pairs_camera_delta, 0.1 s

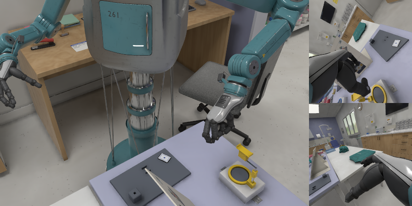R -433 -32 955, 74 67 6, -41 52 -75, 96, tips 15 -12 123, 21 106 124, 4 106 125. L 193 106 840, 15 90 41, 76 -37 53, 30, tips 16 -16 108, 16 -77 109, 6 -43 74. Base. Camera 1594, -1 -78 -63

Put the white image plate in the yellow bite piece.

R: position x=+0 y=+0 z=+0 | L: position x=-44 y=+1 z=+21 rotation rx=+3.0 ry=-4.7 rz=-0.6 grip=-2 thumb thumb_x=-1 thumb_y=-1 thumb_z=+0 index index_x=+0 index_y=+1 index_z=-1 middle middle_x=+1 middle_y=-1 middle_z=+0 | base forward=+0 left=+0 turn_left=+0.0
